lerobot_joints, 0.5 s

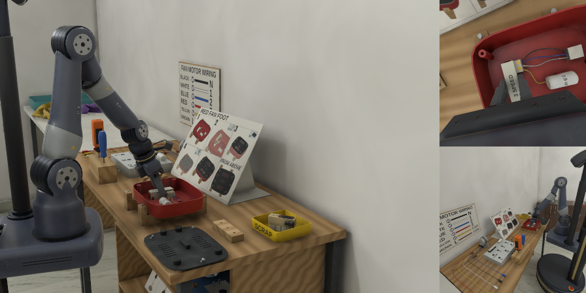R joints -30 18 123 -18 20 -147, 374 152 62, 35 7 -94, 23 -97 1, 24. Torso joints 440. Base. Camera 143 -1387 617, 26 93 -25, 96 -27 0
{"j1.pos": -29.7, "j2.pos": 18.0, "j3.pos": 122.9, "j4.pos": -18.3, "j5.pos": 20.2, "j6.pos": -147.3, "grip.pos": 22, "t1.pos": 439.9, "forward.pos": 0.0, "left.pos": 0.0, "turn_left.pos": 0.0}

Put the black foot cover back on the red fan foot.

{"j1.pos": -29.5, "j2.pos": 10.4, "j3.pos": 119.9, "j4.pos": -15.0, "j5.pos": 31.4, "j6.pos": -149.7, "grip.pos": 42, "t1.pos": 440.2, "forward.pos": 0.0, "left.pos": 0.1, "turn_left.pos": 0.0}
